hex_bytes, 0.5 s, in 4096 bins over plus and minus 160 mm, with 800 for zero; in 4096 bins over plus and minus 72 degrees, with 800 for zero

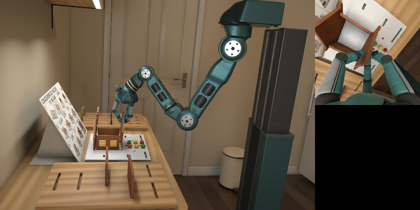R -126 367 1247, -9 98 17, 98 6 17, 3, tips 0 -16 152, 6 3 153, -6 4 152. Base. Camera 513, 2 22 97, 100 -7 0

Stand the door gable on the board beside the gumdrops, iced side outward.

7DC7ED8937D9813806FCA800800800800800800800800800800800800
